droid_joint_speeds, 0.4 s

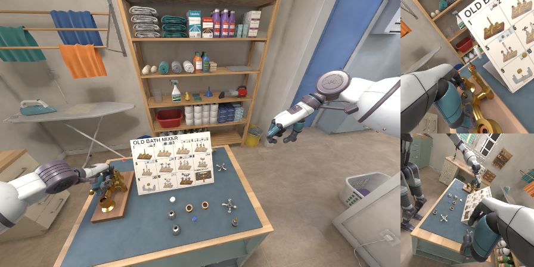R joints 89 86 -74 111 123 -77 -59, 487 -418 346, 0 -1 -100, 14 99 -1, 14, tips 24 34 133, 26 82 135, 8 54 93. L joints 47 73 -56 117 46 -53 45, 591 365 108, -1 -1 -100, -99 10 1, 27, tips 25 -25 134, 25 -91 135, 9 -54 93. Torso joints 560. Base. Camera 125 -15 706, 79 -15 -59, -18 -98 0

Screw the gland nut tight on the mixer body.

[0.00, 0.00, 0.00, 0.00, 0.00, 0.00, 0.00, 0.88, 0.000, 0.000, 0.000, 0.000, 0.000, 0.000, 0.000, 0.000, 0.000, -0.05, -0.38, 0.14, 0.07, -0.56, -1.31, 1.49, 0.77, 0.000, 0.000, 0.000, 0.000, 0.000, 0.000, 0.000, 0.000, 0.000, 0.000, 0.000, 0.000, 0.000]
